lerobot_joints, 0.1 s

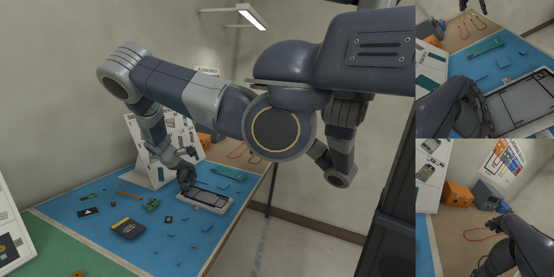R joints 87 34 -82 120 4 -74 41, 482 -360 120, 32 -12 -94, 82 -46 33, 96, tips 15 -12 123, 21 106 124, 4 106 125, -13 107 122, -28 104 102. L joints 18 98 -138 76 -7 31 110, 468 19 14, -24 -7 -97, -31 95 0, 7, tips 18 -31 107, 18 -63 108, 7 -43 70, -10 -41 62, -22 -41 55. Torso joints 568. Base. Camera -63 541 434, 64 -72 -28, -73 -68 8
{"right_j1.pos": 86.5, "right_j2.pos": 34.4, "right_j3.pos": -82.1, "right_j4.pos": 120.1, "right_j5.pos": 4.0, "right_j6.pos": -73.6, "right_j7.pos": 40.9, "right_grip.pos": 100, "right_thumb_x.pos": 14.9, "right_thumb_y.pos": -12.0, "right_thumb_z.pos": 123.1, "right_index_x.pos": 21.1, "right_index_y.pos": 105.7, "right_index_z.pos": 124.2, "right_middle_x.pos": 3.9, "right_middle_y.pos": 106.3, "right_middle_z.pos": 125.3, "right_ring_x.pos": -12.5, "right_ring_y.pos": 106.7, "right_ring_z.pos": 121.6, "right_little_x.pos": -28.2, "right_little_y.pos": 104.4, "right_little_z.pos": 102.2, "left_j1.pos": 17.8, "left_j2.pos": 97.5, "left_j3.pos": -137.5, "left_j4.pos": 76.5, "left_j5.pos": -6.6, "left_j6.pos": 30.9, "left_j7.pos": 110.1, "left_grip.pos": 8, "left_thumb_x.pos": 18.1, "left_thumb_y.pos": -30.5, "left_thumb_z.pos": 106.6, "left_index_x.pos": 17.7, "left_index_y.pos": -62.6, "left_index_z.pos": 108.3, "left_middle_x.pos": 6.5, "left_middle_y.pos": -42.9, "left_middle_z.pos": 69.5, "left_ring_x.pos": -9.6, "left_ring_y.pos": -40.5, "left_ring_z.pos": 62.3, "left_little_x.pos": -22.0, "left_little_y.pos": -40.6, "left_little_z.pos": 55.4, "t1.pos": 568.1, "forward.pos": 0.0, "left.pos": 0.0, "turn_left.pos": 0.0}

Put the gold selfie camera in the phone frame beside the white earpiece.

{"right_j1.pos": 86.5, "right_j2.pos": 34.4, "right_j3.pos": -82.1, "right_j4.pos": 120.1, "right_j5.pos": 4.0, "right_j6.pos": -73.6, "right_j7.pos": 40.9, "right_grip.pos": 100, "right_thumb_x.pos": 14.9, "right_thumb_y.pos": -12.0, "right_thumb_z.pos": 123.1, "right_index_x.pos": 21.1, "right_index_y.pos": 105.6, "right_index_z.pos": 124.3, "right_middle_x.pos": 3.9, "right_middle_y.pos": 106.3, "right_middle_z.pos": 125.3, "right_ring_x.pos": -12.6, "right_ring_y.pos": 106.7, "right_ring_z.pos": 121.6, "right_little_x.pos": -28.2, "right_little_y.pos": 104.3, "right_little_z.pos": 102.2, "left_j1.pos": 17.8, "left_j2.pos": 97.8, "left_j3.pos": -137.5, "left_j4.pos": 76.6, "left_j5.pos": -6.5, "left_j6.pos": 30.9, "left_j7.pos": 110.3, "left_grip.pos": 8, "left_thumb_x.pos": 18.1, "left_thumb_y.pos": -30.5, "left_thumb_z.pos": 106.8, "left_index_x.pos": 17.4, "left_index_y.pos": -63.3, "left_index_z.pos": 108.5, "left_middle_x.pos": 6.5, "left_middle_y.pos": -43.8, "left_middle_z.pos": 73.3, "left_ring_x.pos": -9.6, "left_ring_y.pos": -39.9, "left_ring_z.pos": 64.7, "left_little_x.pos": -22.0, "left_little_y.pos": -40.6, "left_little_z.pos": 57.1, "t1.pos": 568.1, "forward.pos": 0.1, "left.pos": -0.1, "turn_left.pos": 0.0}
